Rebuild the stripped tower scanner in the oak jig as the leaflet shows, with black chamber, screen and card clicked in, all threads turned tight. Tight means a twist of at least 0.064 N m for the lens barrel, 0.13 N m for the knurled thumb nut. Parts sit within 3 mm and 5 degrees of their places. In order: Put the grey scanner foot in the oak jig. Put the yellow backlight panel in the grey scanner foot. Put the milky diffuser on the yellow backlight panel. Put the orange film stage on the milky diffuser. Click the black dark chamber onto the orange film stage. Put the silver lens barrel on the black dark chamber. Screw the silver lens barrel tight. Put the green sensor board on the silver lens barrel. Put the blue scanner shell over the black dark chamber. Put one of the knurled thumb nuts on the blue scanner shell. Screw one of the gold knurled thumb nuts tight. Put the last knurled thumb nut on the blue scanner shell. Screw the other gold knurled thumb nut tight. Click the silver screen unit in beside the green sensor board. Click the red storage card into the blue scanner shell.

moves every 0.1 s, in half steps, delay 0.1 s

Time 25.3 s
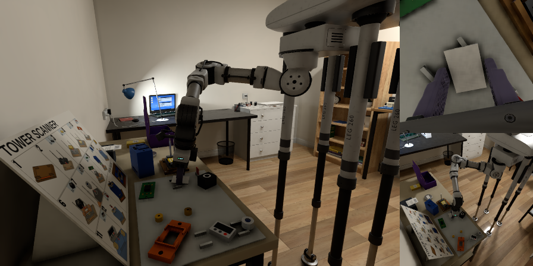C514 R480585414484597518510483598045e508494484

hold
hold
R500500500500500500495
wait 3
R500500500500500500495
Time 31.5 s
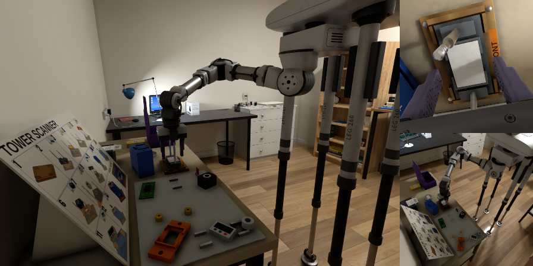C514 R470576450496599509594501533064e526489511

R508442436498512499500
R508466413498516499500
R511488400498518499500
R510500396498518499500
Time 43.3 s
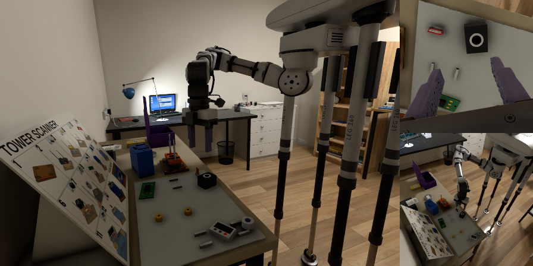C514 R499558407499600500571501430059e516478494

R506556492
R501536498500502500500
R500516500
R500504500
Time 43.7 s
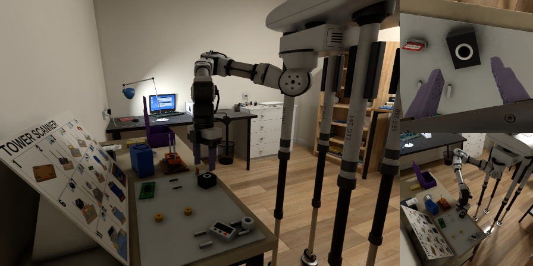C514 R501570405499600500565500424059e512484490

hold
R500500500
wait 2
R506512507500500500495
R511526511
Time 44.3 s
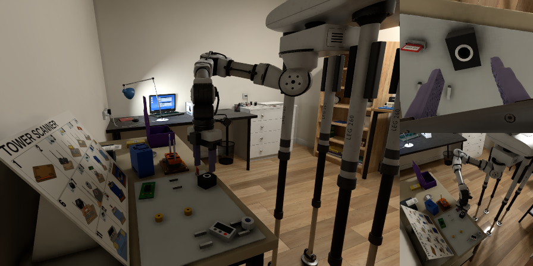C514 R501571404499600500565500424059e512484490

R511540510
R506546507
R503542503
R500530500
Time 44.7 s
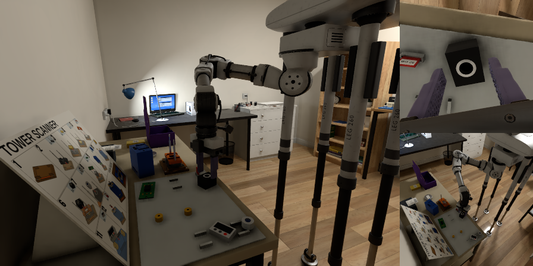C514 R503579407499600500565500424054e512488491

R500516500
hold
hold
R500500500
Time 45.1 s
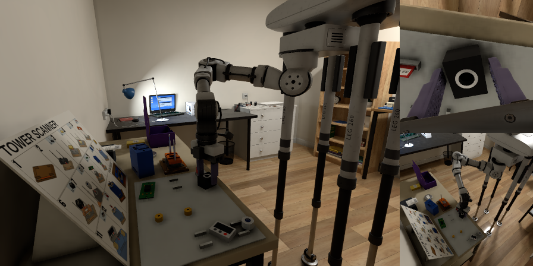C514 R503583407499600500565500424054e511490490

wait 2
R500500500500502500460
R500500500500502500460
R500500500500500500460
hold
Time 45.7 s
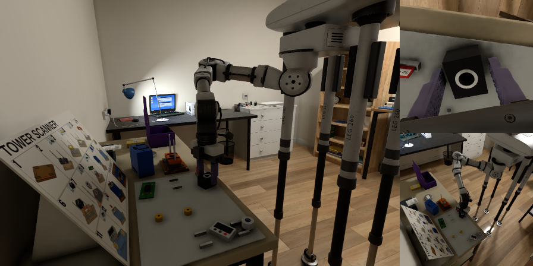C514 R503583407499600500564500423050e511490490

R500500500500500500460
R500500500500500500490
R500486500500500500490
R499464502500498500490
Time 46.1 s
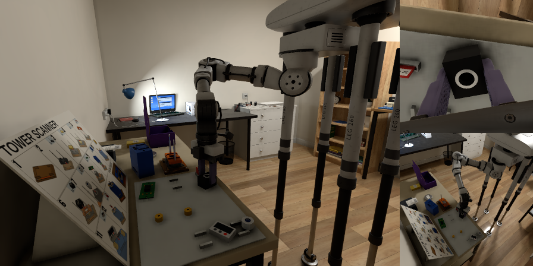C514 R503582406499600500564500423039e511489490

R492438510500492500500
R483416523500482500500
R470412541501468502500
R455426557501454502500
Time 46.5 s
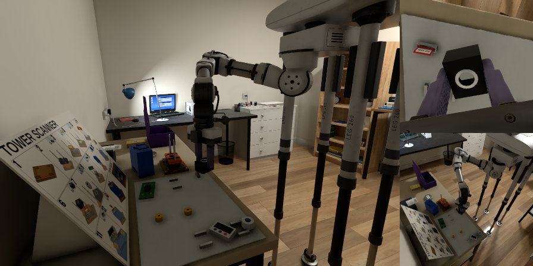C514 R501568410498600499571501430039e515483494

R444438569501444502500
R439444574499438502500
R437446577499436504500
R438448578499438504500
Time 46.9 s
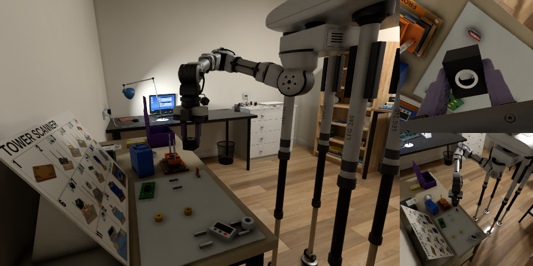C514 R489554425497600498594502466039e525478506

R437450577499438504500
R437456577499436504500
R442486571499440502500
R452536560499450502500
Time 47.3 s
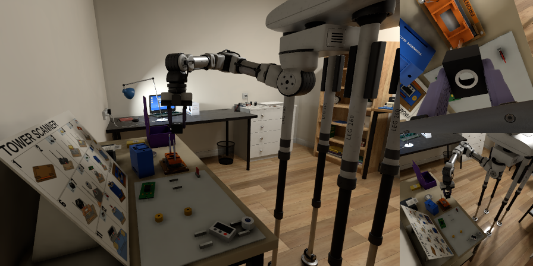C514 R476544443495600495599505511039e534480515

R466576542499464502500
R483596521501482502500
R493590506500494500500
R498568501
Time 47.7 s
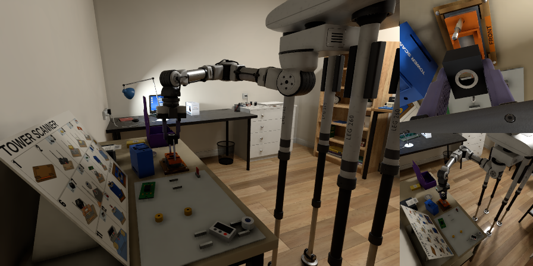C514 R470561450496600493594506532039e534491519

R500542500
R500520500
hold
hold
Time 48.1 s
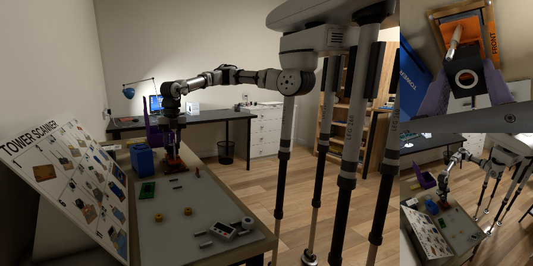C514 R470569450496600493594506533039e533496519

hold
R500506500
R502514499
R500512500
R500506500
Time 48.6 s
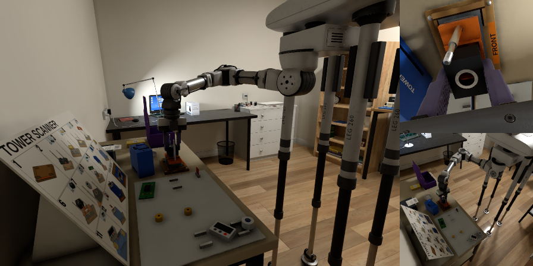C514 R470571450496600493594506533039e533497519

R501504502
R503502503
R503502505
hold
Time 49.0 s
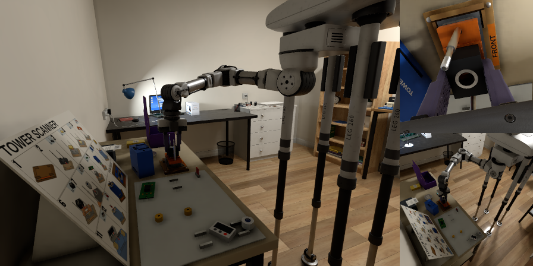C514 R470572451496600493594506533039e533497519

R500502500502500499500
R499504498503500497500
R499506496507500496500
R497506497511500493500
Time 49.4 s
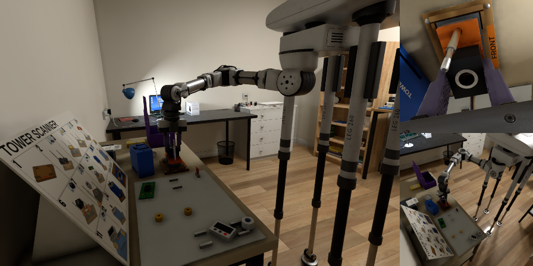C514 R470572451498600495594504533039e533497519

hold
R499500498
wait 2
R500508500
R500516500
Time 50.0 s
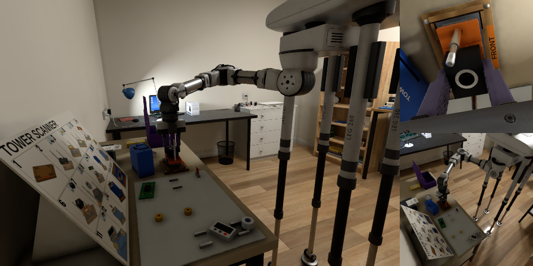C514 R470573450500600499594500533039e530496516

R500524500
R500532500
R500534500
R500532500
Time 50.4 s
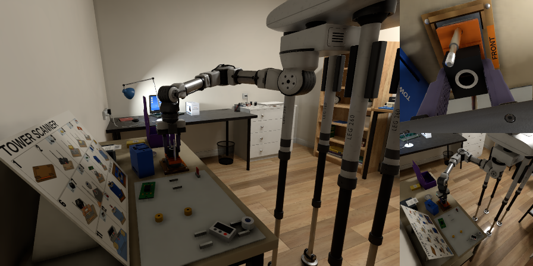C514 R470573450500600499594501533039e529497516

R500522500
R500510500
R500502500
R500494500
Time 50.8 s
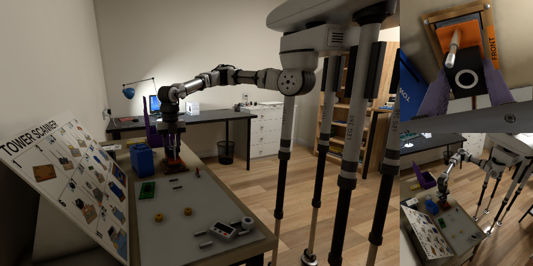C514 R470573450500600499594500533039e530496516

R500490500
hold
hold
hold
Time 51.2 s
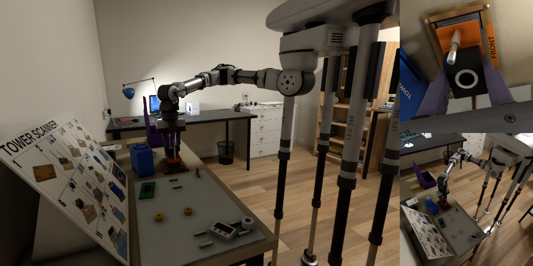C514 R470572450500600499594500533039e530496516

R500506500
R500510500
hold
hold
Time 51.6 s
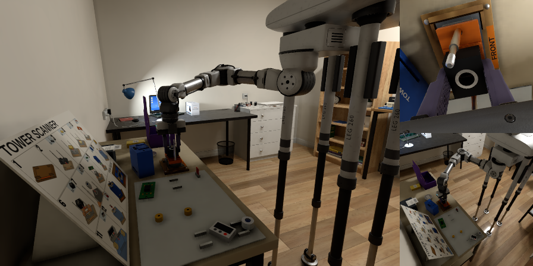C514 R470573450500600499594500533039e530496516

R499502498500500500510
hold
R500500500
hold
R500496500
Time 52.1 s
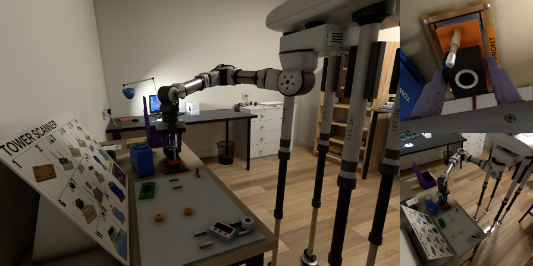C514 R470573450500600499595500533049e530496516

R501478498500498500500
R504456493500496500500e504482501
R516438475500492500500e501474496
R531434453500486500500e495468489
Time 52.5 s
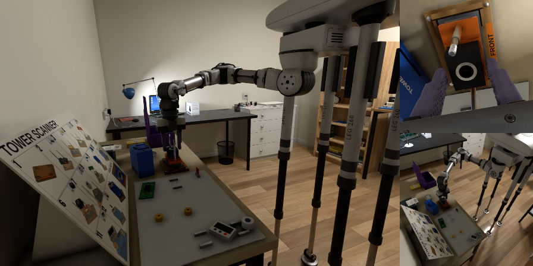C514 R470567449500600499594500535049e530493515

R544458431500478500500e481476476
R552486416500474500500e471492468
R555504411500472500500
R557510410500472500500
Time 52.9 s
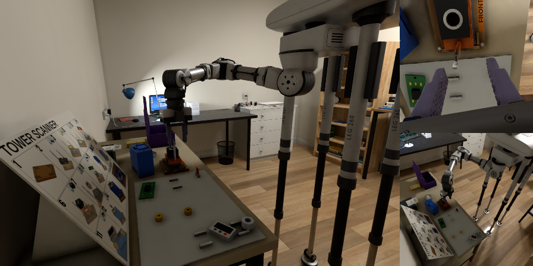C514 R478559436500600499588501547049e527489512

R557512410499472498500
R557510409499472498500
R555510409500472500500
R555512411500470500500
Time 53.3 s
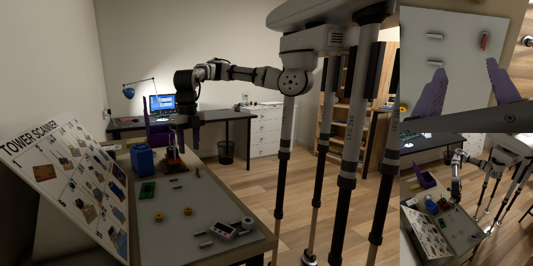C514 R490561416501600499576500565049e518490501

R557512410500470500500
R557510409500472500500
R555510409500472500500
R555510409500472500500
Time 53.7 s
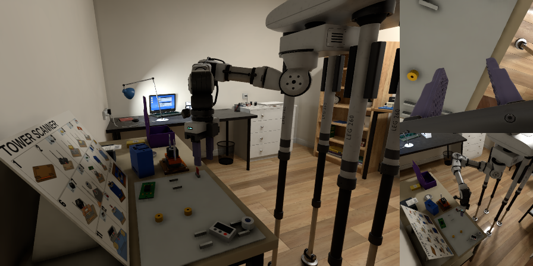C514 R504564393501600500558500582049e506491480

R555510411499472498500
R557510410498472499500
R557510409498472501500
R555510411500472500500
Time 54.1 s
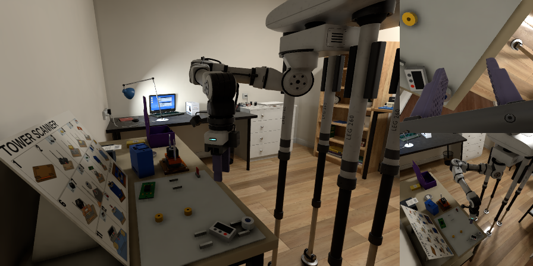C514 R514566376501600500542500591049e502493464

R552510414500474500500
R548510423498476501500
R534518448498482501500
R518526473500490500500
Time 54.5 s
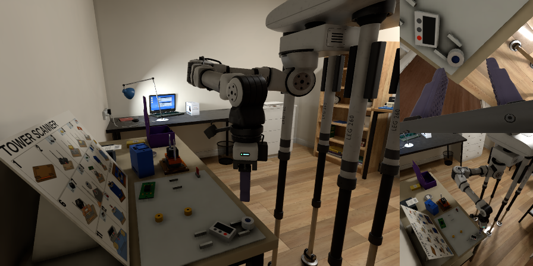C514 R525568357501600500523500597049e501495443

R505520488
R501508496
hold
hold
